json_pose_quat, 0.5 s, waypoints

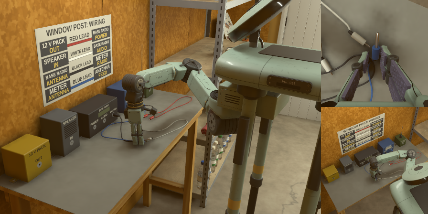R 538 139 872, -8 -4 -100, -45 89 0, 24. Base. Camera -190 1105 1531, 50 -77 -39, -83 -55 3
{"arm": {"position": [0.538, 0.139, 0.872], "rotation": [0.045, 0.233, -0.971, 0.010], "gripper": 0.024}, "base": [0.000, 0.000, 0.000]}

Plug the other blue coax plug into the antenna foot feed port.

{"arm": {"position": [0.538, 0.139, 0.870], "rotation": [0.044, 0.233, -0.971, 0.010], "gripper": 0.000}}
